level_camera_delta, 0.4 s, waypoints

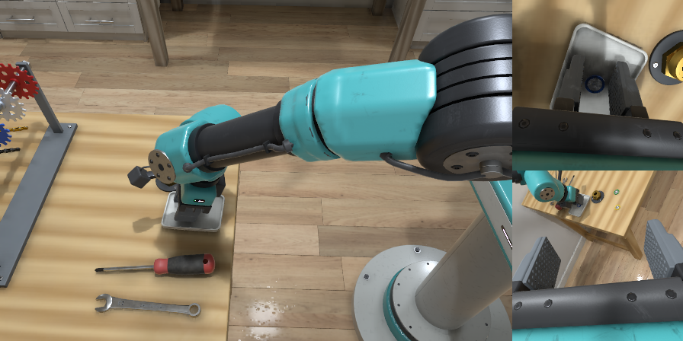R 91 310 781, -71 42 -57, -50 27 82, 94. L -126 613 404, -35 93 -6, -15 1 99, 30. Camera 1437, 1 78 63, 100 -1 0

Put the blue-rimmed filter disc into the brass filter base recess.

R500500500 L500504500500500500488
